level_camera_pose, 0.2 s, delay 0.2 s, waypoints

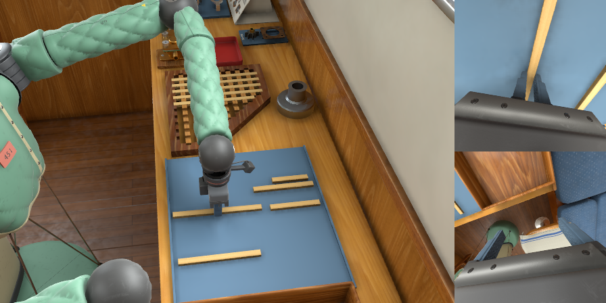R -146 797 329, 0 100 0, 2 0 -100, 110. L -25 1006 807, 0 100 0, 11 0 -99, 15. Base. Camera 1871, 0 70 71, 100 0 0
R463699332500600500502500400110 L494751452500600500511500401015 B500500500

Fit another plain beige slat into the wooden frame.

R464699332500600500502500400110 L494747452500600500511500401000
